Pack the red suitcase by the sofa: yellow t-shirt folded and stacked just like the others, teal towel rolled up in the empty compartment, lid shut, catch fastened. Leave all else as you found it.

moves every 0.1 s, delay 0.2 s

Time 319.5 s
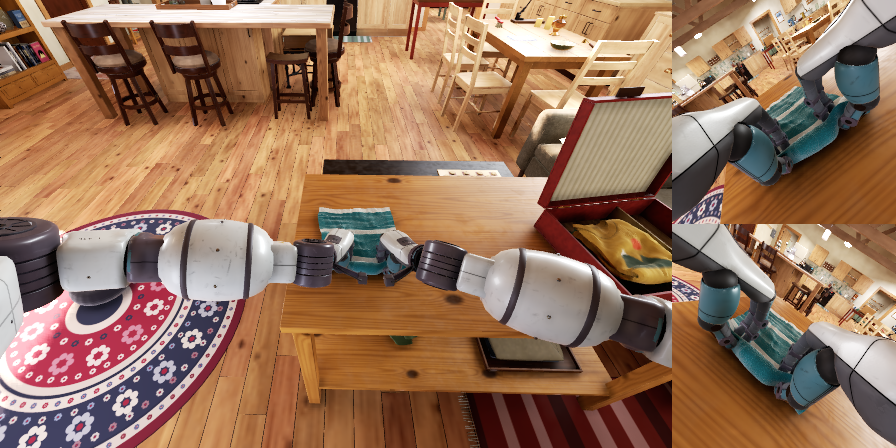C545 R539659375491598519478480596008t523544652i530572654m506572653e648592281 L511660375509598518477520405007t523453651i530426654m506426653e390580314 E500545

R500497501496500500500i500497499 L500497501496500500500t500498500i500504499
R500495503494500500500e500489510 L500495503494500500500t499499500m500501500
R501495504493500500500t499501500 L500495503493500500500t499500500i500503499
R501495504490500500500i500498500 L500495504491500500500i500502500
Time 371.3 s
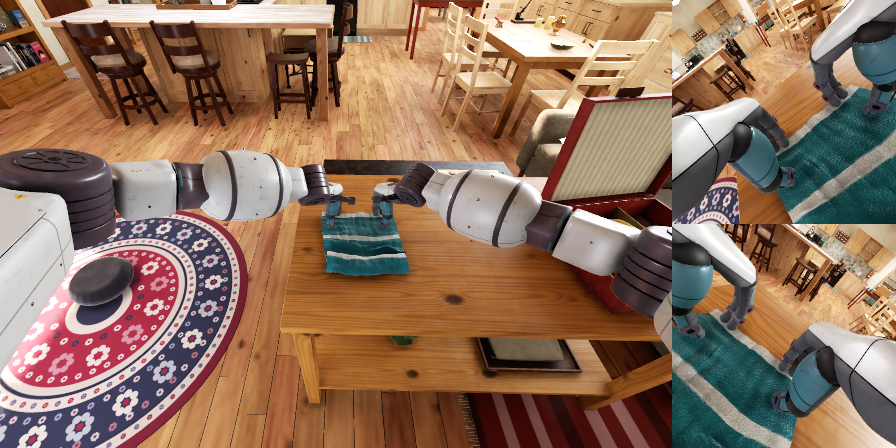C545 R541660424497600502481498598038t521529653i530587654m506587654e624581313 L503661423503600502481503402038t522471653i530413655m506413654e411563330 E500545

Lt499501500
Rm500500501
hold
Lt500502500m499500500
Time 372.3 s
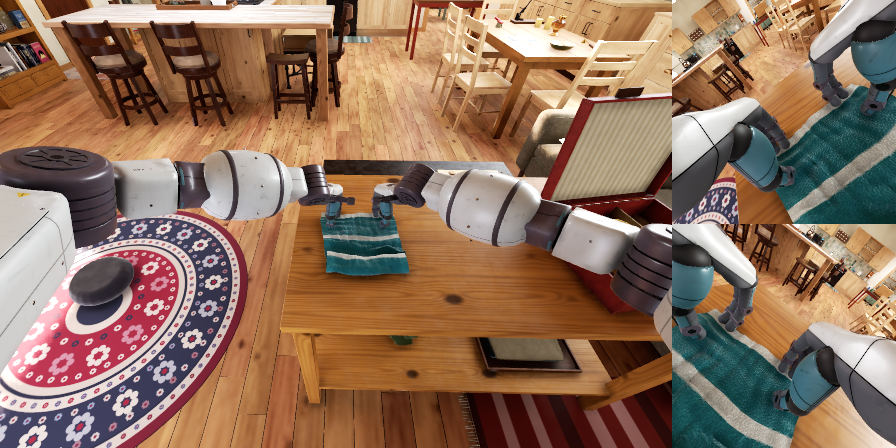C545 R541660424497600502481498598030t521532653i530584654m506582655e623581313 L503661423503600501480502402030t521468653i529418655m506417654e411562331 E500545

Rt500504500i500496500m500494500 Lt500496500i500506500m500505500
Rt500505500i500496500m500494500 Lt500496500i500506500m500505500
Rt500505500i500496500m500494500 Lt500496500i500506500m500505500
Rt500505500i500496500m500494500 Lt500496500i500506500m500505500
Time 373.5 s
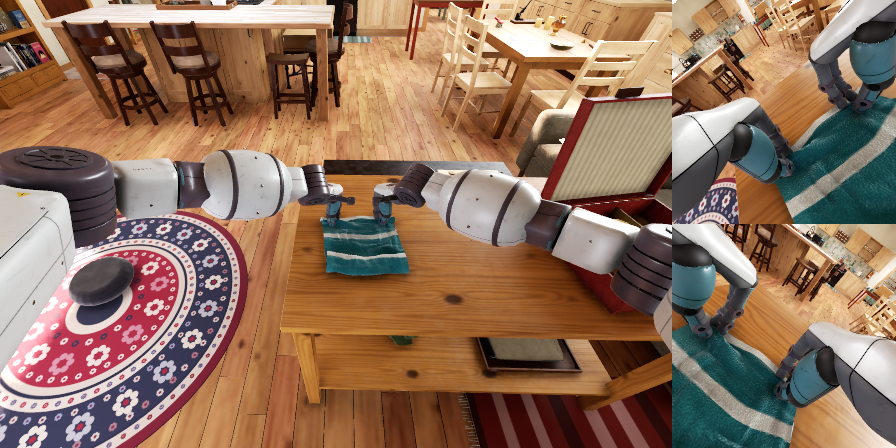C545 R541660424497600502481497598002t522544654i529569655m506564655e623581313 L503661423504600502480502402005t522459655i530435656m506433656e411562331 E500545

Ri500494499 Lt502474492i499516494m501507496
Rt500505499i500496499m500498499 Lt504462486i499523490m501510494
Rt501517495i500491496m501493498 Lt504459483i498524489m501511494
Rt502530489i499483492m501489495
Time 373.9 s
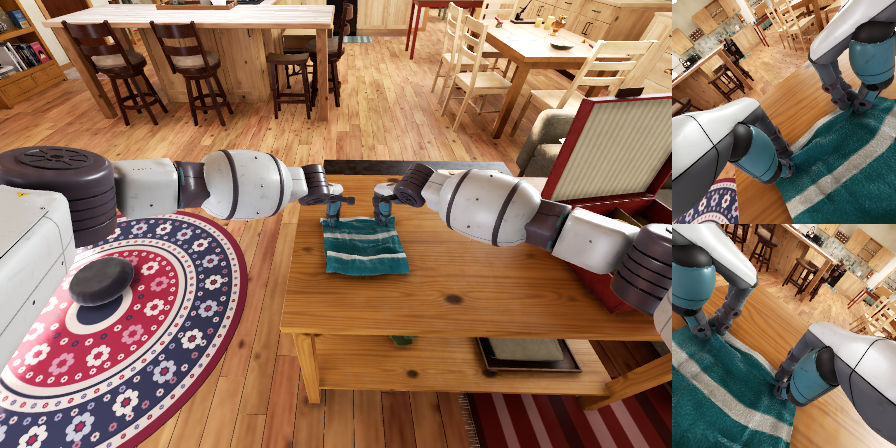C545 R541660424497600502481497598001t522543654i530564655m505564655e623581313 L503661423504600501480502402001t522459654i529439654m506437654e411562331 E500545

Rt504538483i499477488m501487493
hold
Lt504460483
Rm503489494 Lm500507496
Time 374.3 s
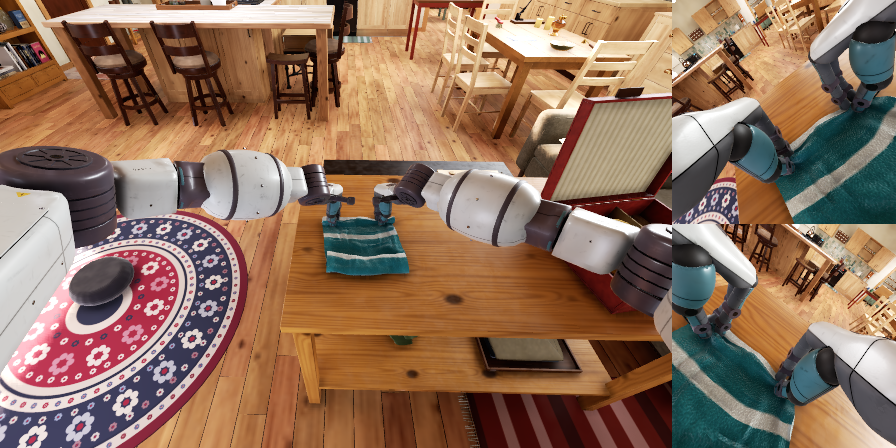C545 R541660424497600502481497598000t522546653i529565655m504561654e623581313 L503661423504600501480502402000t522458654i531438655m506440652e411562331 E500545

hold
Ri499476489 Lt504460483
hold
hold
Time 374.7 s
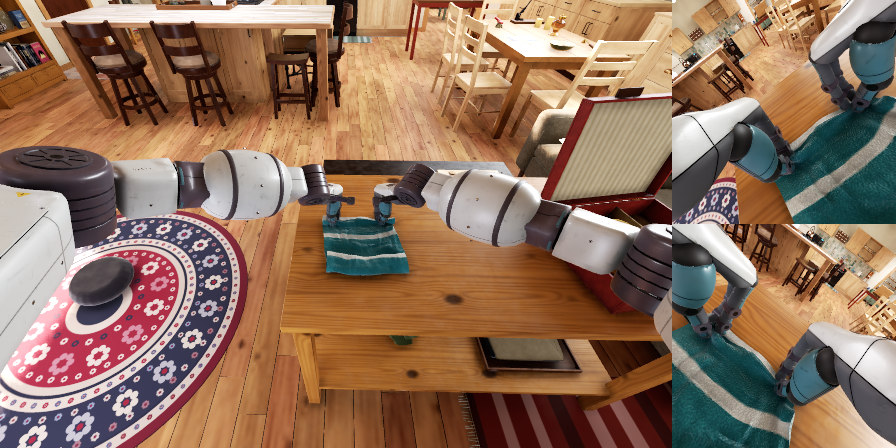C545 R541660424497600502481497598000t523546653i529565655m507561654e623581313 L503661423503600501480502402000t522458654i531438655m506441652e411562331 E500545

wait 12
R500499500 L500498501
R501495499499500500500 L500494500
R501489498 L500488499t503460483
R501483497499500500500 L501483497499500500500
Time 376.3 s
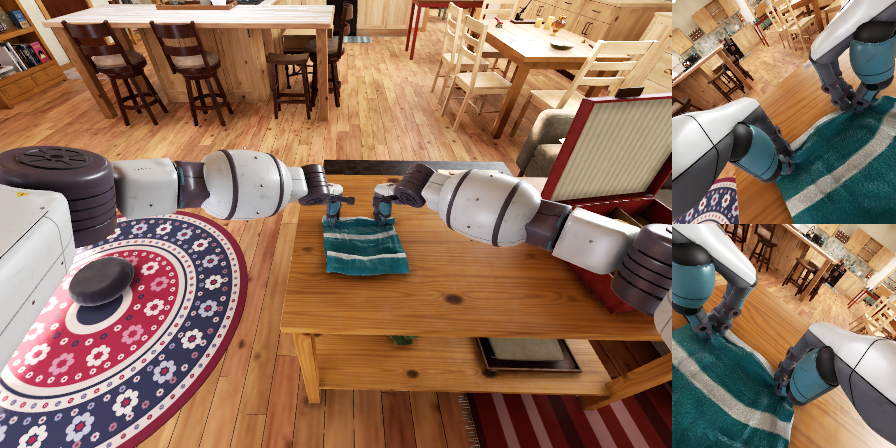C545 R541660424497600502481498598000t524546653i532564655m507561654e624581313 L503661423503600501480502402000t523457654i531438655m506442651e411562331 E500545

R501478495 L500478495
R501477493499500500500 L500476494e494484500
R501477491 L501477492499500500500e493483500
R501477490 L502477491e492484499
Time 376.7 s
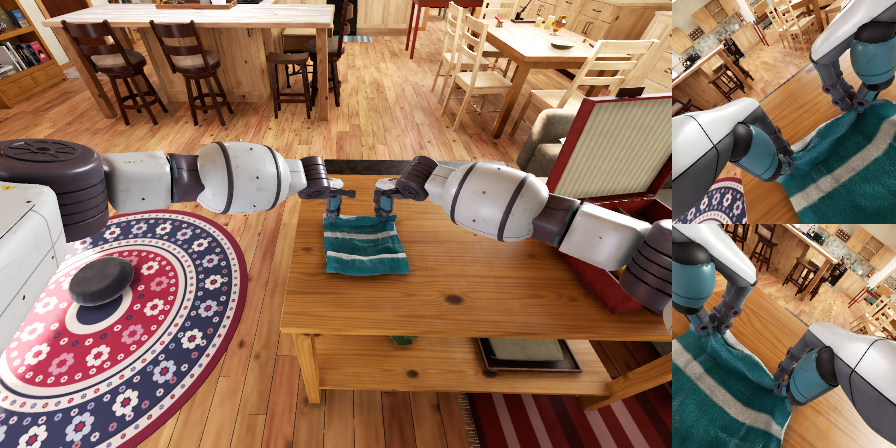C545 R541653422497600501481499598000t524546653i532564655m507561654e626577312 L503654421503600501480501402000t523457654i531437655m506443651e408557330 E500545

R501479489 L501480488e491488498
R501479488 L501478487e490487497
R501479486 L501480486e490488497
R501481484 L502481485e491489497
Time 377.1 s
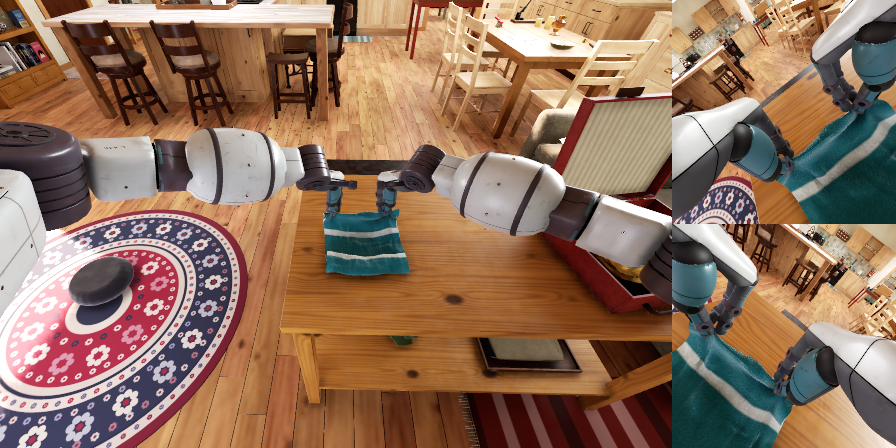C545 R542645419497600501481499598000t524546653i532564655m507561654e630574311 L504646418503600500480501402000t523457654i531437655m506443651e405553330 E500545

R501482484 L501482484e491489497
R501482483 L502482484e492489497
R501486481 L502485482e492491497
R502486480 L502486482e492492497
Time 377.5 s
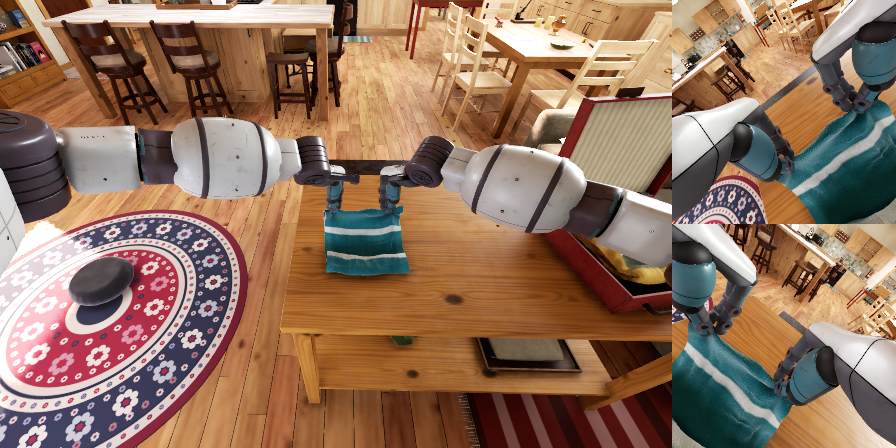C545 R542636412497600501481499598000t524546653i532564655m507561654e635570308 L504637412504600500481501402000t523457654i531437655m506443651e401547328 E500545

R501487479 L501487481e491492496
R502488478 L501489480500500500500e491493496
R501490478500500500500 L502489479
R502491477501500500500e513494489 L502491478501500500500
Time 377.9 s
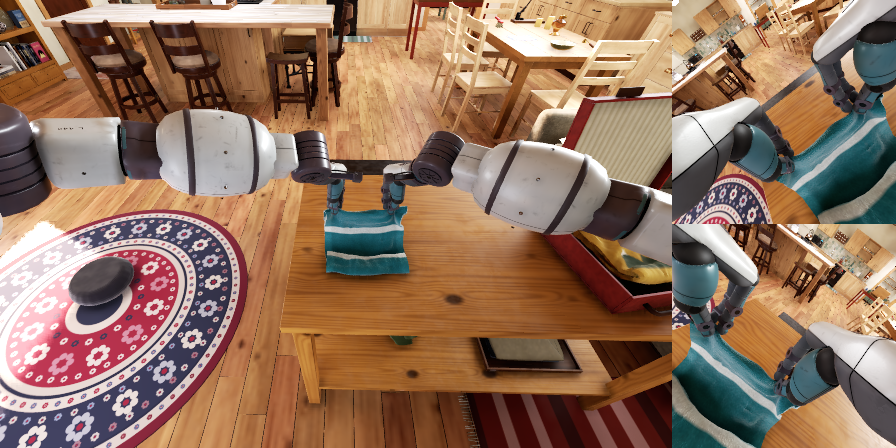C545 R543630404497600501481499598000t524546653i532564655m507561654e640568304 L505631404504600500481501402000t523457654i531437655m506443651e397544326 E500545

R501492476e512494488 L502492477501500500500
R501493477501500500500e512495488 L502493476501500500500
R500495479 L502495478501500500500
R501498482500500500500 L500499481
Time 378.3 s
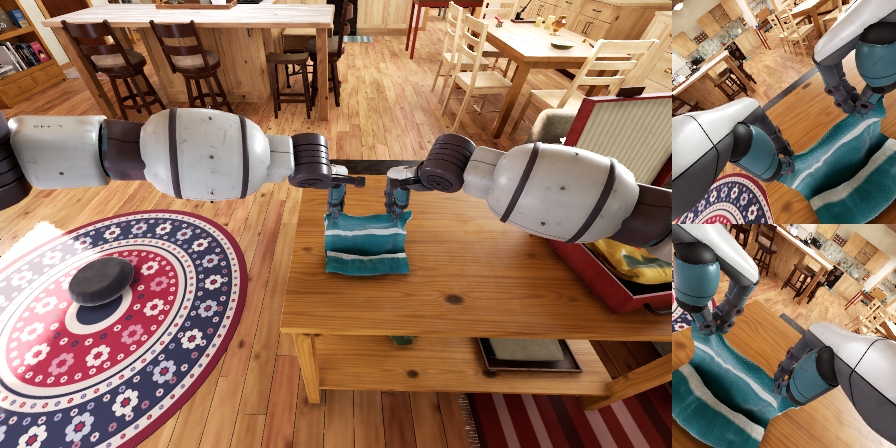C545 R544627396497600502481497598000t524546653i532564655m507561654e644566300 L505628396504600502481503402000t523457654i531437655m506443651e394543325 E500545

R501498487 L500498487
R500499491500500500500 L500498492500500500500
L501500495
R500500498
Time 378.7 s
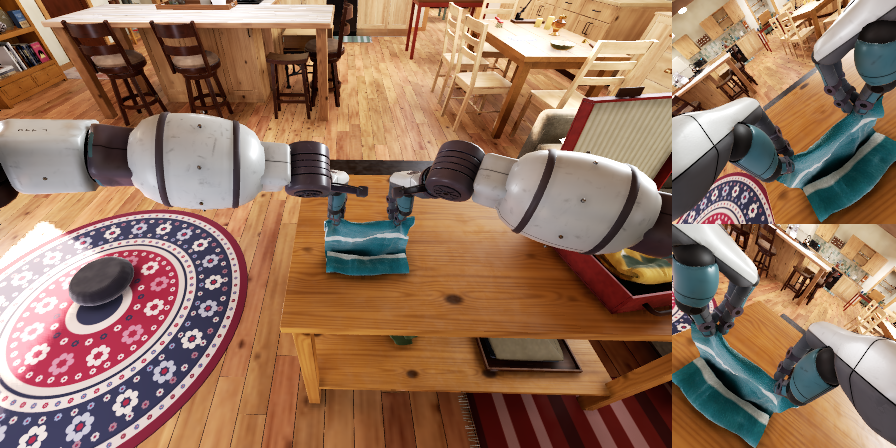C545 R544625388496600503481496598000t524546653i532564655m507561654e648566296 L506626388504600503481504402000t523457654i531437655m506443651e391543323 E500545

hold
hold
hold
hold
hold
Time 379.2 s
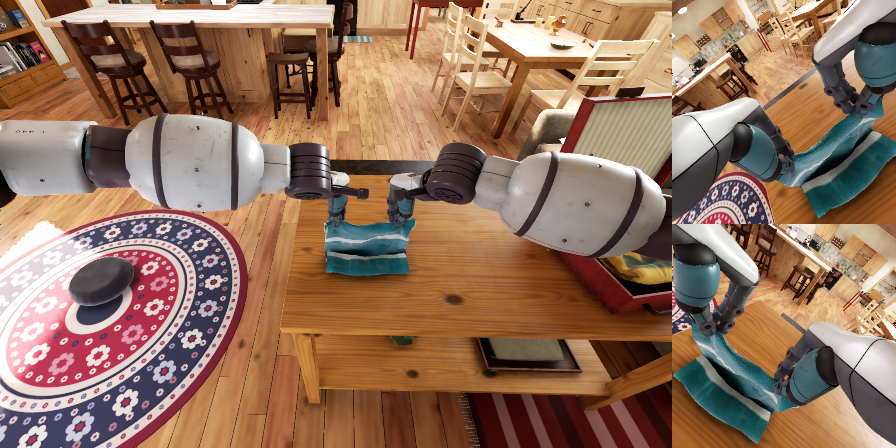C545 R544625387497600503481496598000t524546653i532564655m507561654e648566296 L506626388504600503481504402000t523457654i531437655m506443651e391543323 E500545

R500500496501500500500 L500500496501500500500
R500500491502500500500 L501500491502500500500
R501501485503500500500 L501501484503500500500e496501498
R501501480504500500500 L501502480504500500500e495502497
R500503476505500500500 L500504476505500500500e494505496
R500504474505500500500 L500505474505500500500
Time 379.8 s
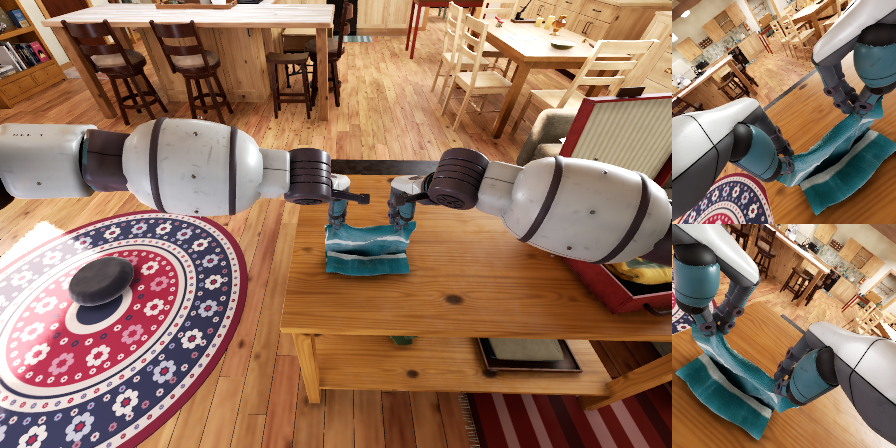C545 R544625383497600506481493598000t524546653i532564655m507561654e651567292 L506626383504600506481507402000t523457654i531437655m506443651e390543322 E500545

R500508473505500500500 L500507474505500501500
R501509474506500500500e510505483 L501508475506500500500
R501512475506500500500e509505484 L502512475506500500500
R501514477505500500500 L501515476505500500500
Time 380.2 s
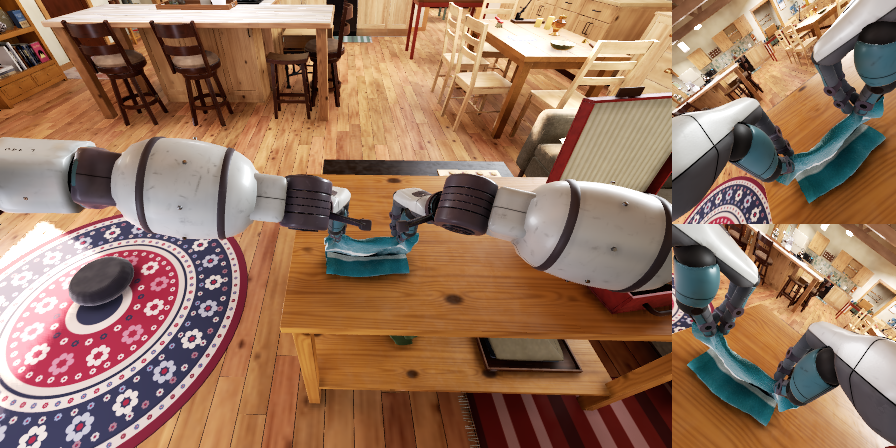C545 R545627374497599514482486597000t523546653i532564655m507561654e655569286 L506628374504599514481514403000t523457654i531437655m506443651e388548321 E500545

R500516478505500500500 L501517478505500501500e501515499
R500518480505500500500 L500518480505500500500t503460483e502515499
R501519481505500500500 L501519481505500500500
R501521482504500500500 L501521482504500500500
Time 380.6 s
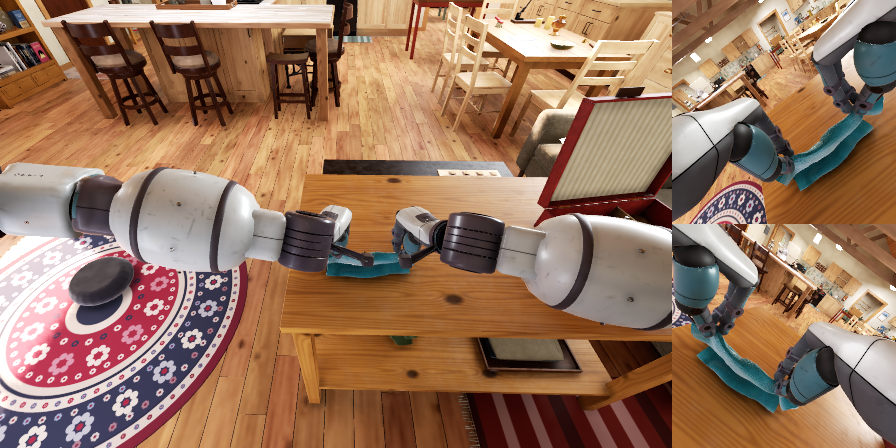C545 R545633365496598522482478596000t523547653i532564655m507561654e658573280 L507634365504598522481522404000t523457654i531437655m506443651e388554320 E500545

R500521483504500500500 L501522484504500501500m501505498
R500522485503500500500 L501522486504500500500e504519498
R501521488503500500500 L501521488503500500500e504516499
R501518491503500500500 L501518491502500500500e504513499
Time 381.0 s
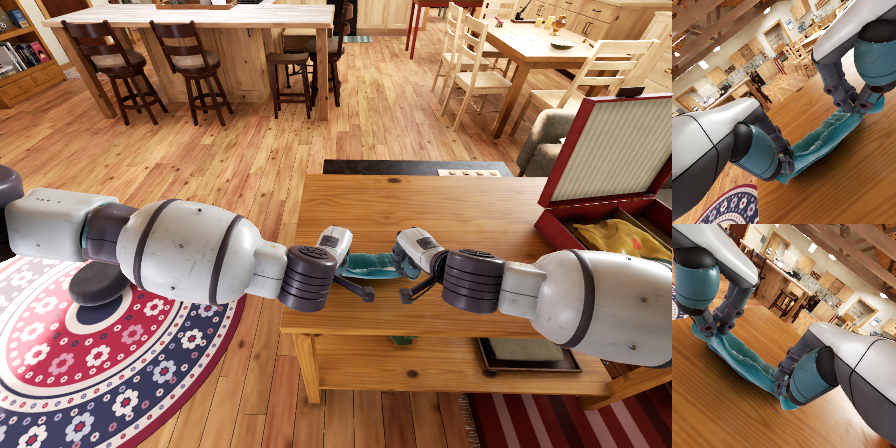C545 R545641358496596527482472594000t523547653i532564655m507561654e659578275 L507642358503596527481528406000t523456654i531436655m506443651e389563319 E500545

R500515493 L500515494502500500500
R500509496 L500509497
R500505499501500500500
hold
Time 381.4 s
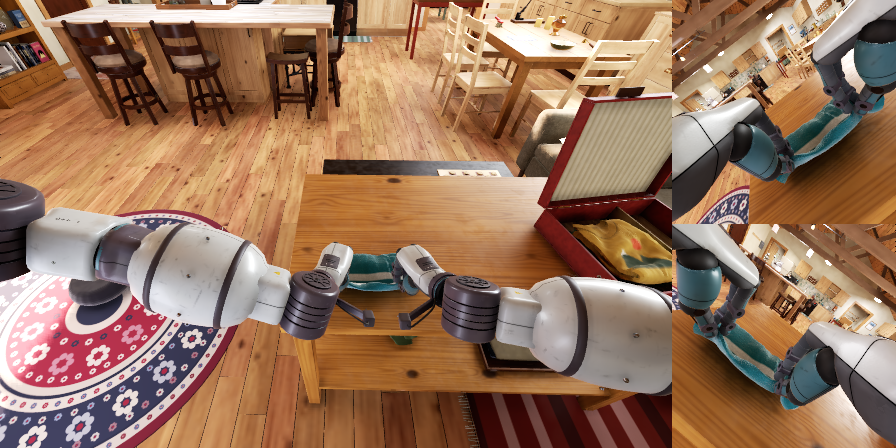C545 R545647355496595530482470594000t523547653i532564655m507561654e659580273 L507648355504595530481531407000t523456654i531436655m506443651e390567319 E500545

L500500500
hold
hold
hold
hold
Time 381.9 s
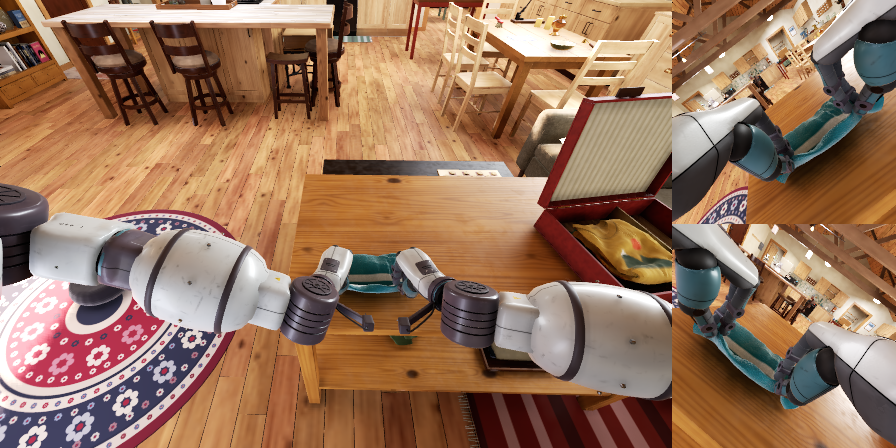C545 R545648355496595531482469593000t523547653i532564655m507561654e659581272 L507649355504595531481531407000t523456654i531436655m506443651e390568319 E500545

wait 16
R500502499 L500502499501500500500
R500504498502500500500 L500504498502500500500
R500507497503500499500 L500507497503500500500
R500509496504500499500 L500509496504500500500
R500511496505500500500 L500512495505500500500e504511499
R500513495505500500500 L500513496505500500500
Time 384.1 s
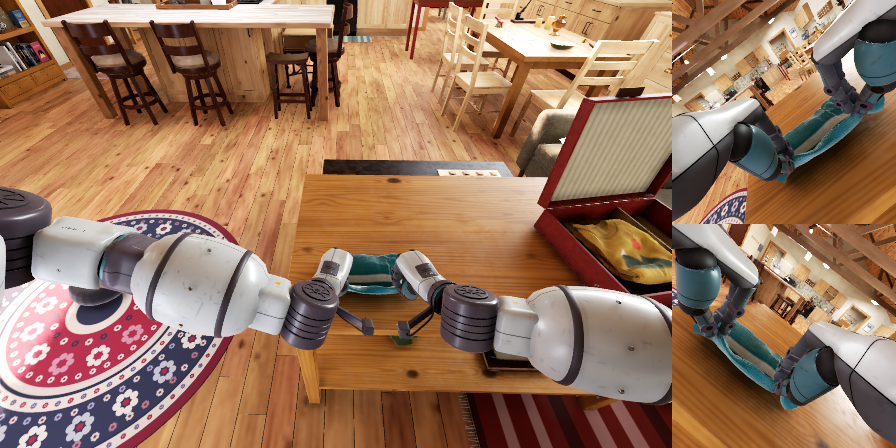C545 R545650354497594533482467593000t523547653i532564655m507561654e659582271 L507650354504594533481533408000t523456654i531436655m506443651e390570318 E500545

R500511495505500500500 L500511496505500500500
R500510496504500500500e499505497 L500510496504500500500
R500507497504500500500 L500507497503500500500
R500505498 L500505499502500500500
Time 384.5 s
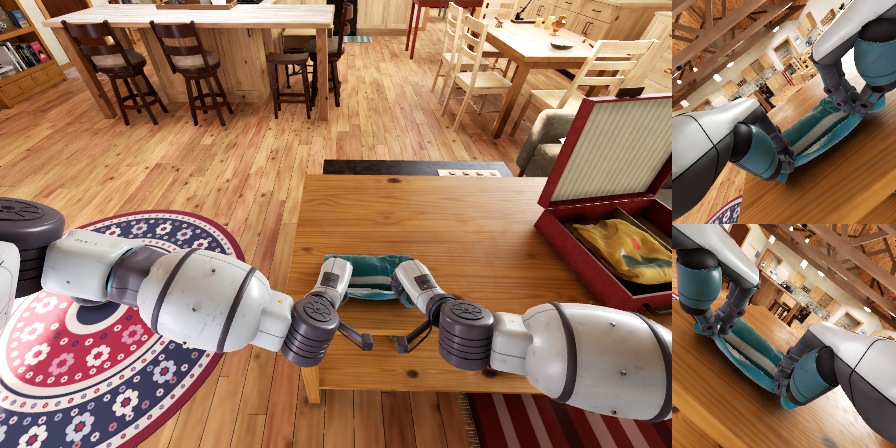C545 R545654353497592539482461590000t523547653i532564655m507561654e658586269 L507655353504592539481539410000t523456654i531436655m506443652e391574317 E500545

L500503499
hold
hold
hold
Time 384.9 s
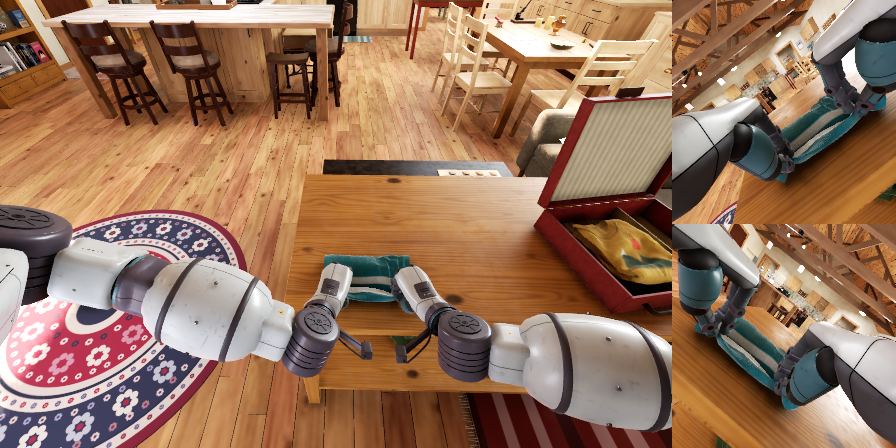C545 R545656352497591542482458589000t523547653i532564655m507561654e658587268 L507657352504591542481542411000t523456654i531436655m506443652e392577317 E500545

Rt502535485 Lt503461483i497526488
Rt501523491i497488494m499498497 Lt502473489i498515493m500496499
Rt499499498i498508499m499514500 Lt499498497i499493499m499481502
Rt498482500i499522500m499524500 Lt499515499i499480500m500475503
Rt499478501i500522500 Lt499520500i499479500m500480502
Ri500518500m500517500 Lt500520501i500480499m500484501
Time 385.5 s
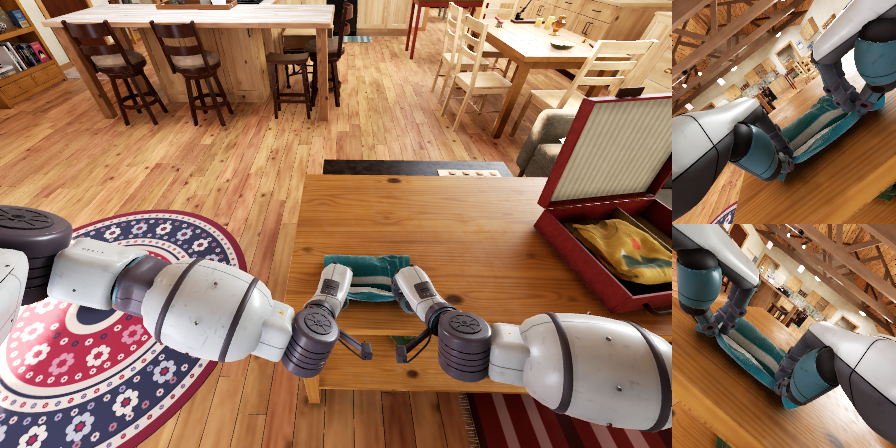C545 R545656352497591542482458589001t522547652i530569654m506568654e658587268 L507657352504591542481542411001t522454652i530432655m506432652e392577317 E500545

Rt500492500i500506500m500507500 Lt500508500i500492499
Rt500499500 Lt500501500
hold
hold
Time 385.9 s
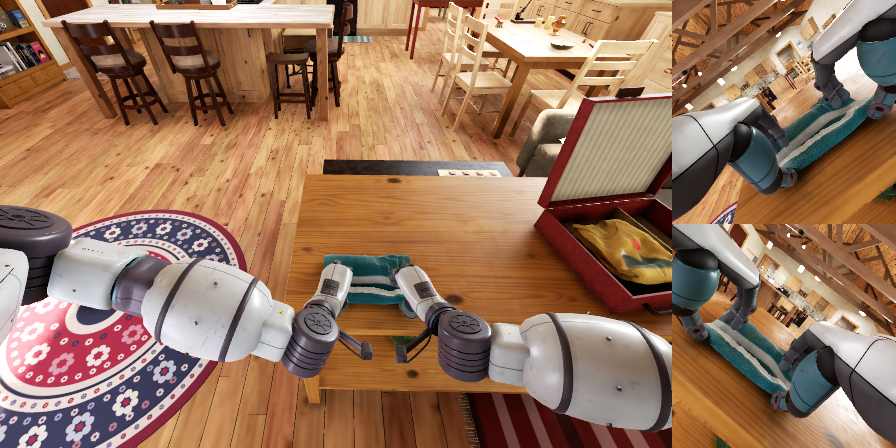C545 R545656352497591542482458589041t521527653i530589654m506588654e658587268 L507657352504591542481542411041t521473653i530411654m506413654e392577317 E500545

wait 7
R500500499 L500501498
R500500496 L500501496
R500500492 L500500492
R500500490 L500499490
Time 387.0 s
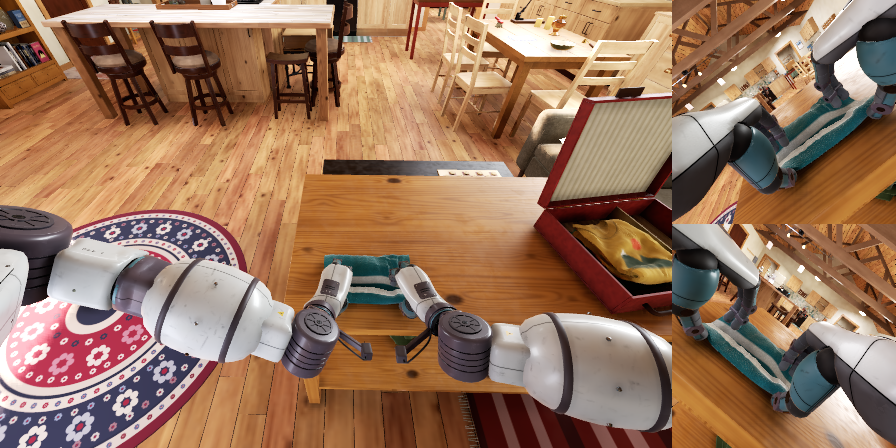C545 R545656351497591542482458589041t521527653i530588655m506589654e658587268 L507658351504591542481542411041t521472653i530411654m506411654e392577317 E500545

R500500489 L500499488e501501501
R500499488 L500499488
R500498488 L500498489
R500496490 L500496490
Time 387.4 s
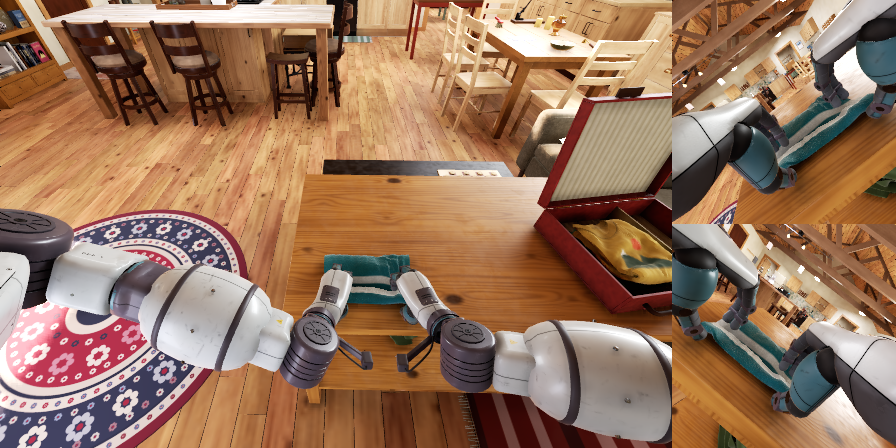C545 R545656347497591542482458589041t521527653i530588655m506589654e659587266 L507657347504591542481542411041t521472653i530411654m506411654e392578317 E500545

R500494493499500500500 L500493493
R500490496498500500500 L500490496498500501500
R500486500497500500500 L500487500496500501500e498487503
R500485503496500500500 L500485503496500500500e497484504
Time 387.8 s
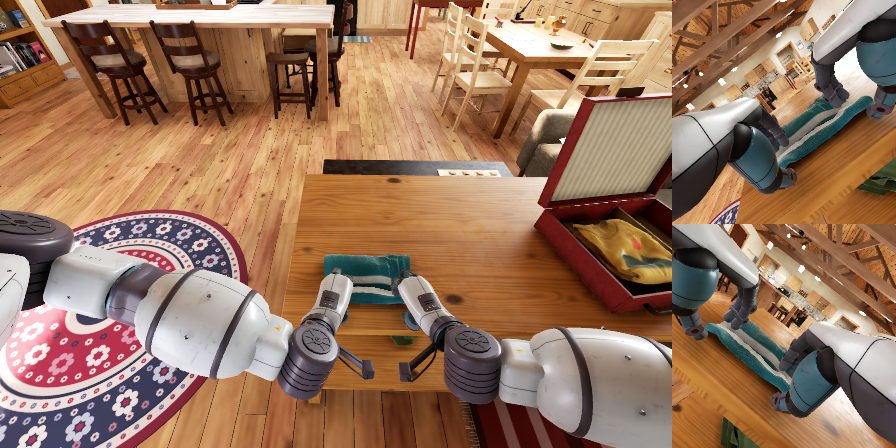C545 R545653344497591541482459589041t521527653i530588655m506589654e660586265 L507654344504591541481541411041t521472653i530411654m506411654e392578316 E500545

R499489503 L501489503
L500496501498500500500
L500499500
hold
